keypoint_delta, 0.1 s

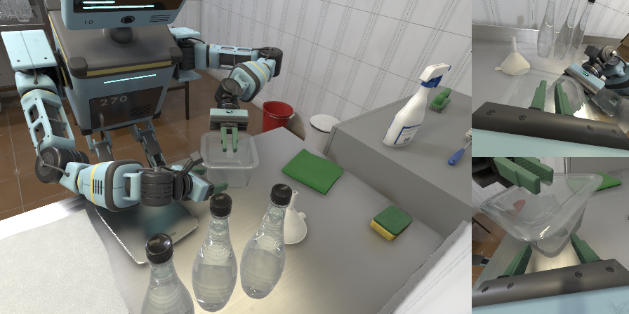R -17 534 579, 56 45 69, 78 0 -63, 78. L 25 447 620, 8 35 -93, -100 0 -8, 17. Camera 566, 6 61 79, 100 -9 0

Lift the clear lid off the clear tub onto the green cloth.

R502500504502500498496500504 L500502500516493498482493495
